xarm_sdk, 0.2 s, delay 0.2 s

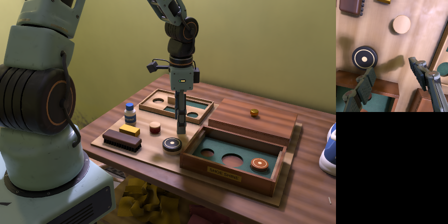R 475 71 74, 0 -1 -100, 69 73 0, 72. Base. Camera -156 -484 592, 62 60 -50, 69 -72 0
arm.set_servo_cartesian([474.6, 70.6, 73.7, -179.8, 0.4, 136.6])
arm.set_gripper_position(446)
base.move(0.0, 0.0, 0.0)

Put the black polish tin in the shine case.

arm.set_servo_cartesian([459.0, 64.1, 73.2, -179.8, 0.3, 133.6])
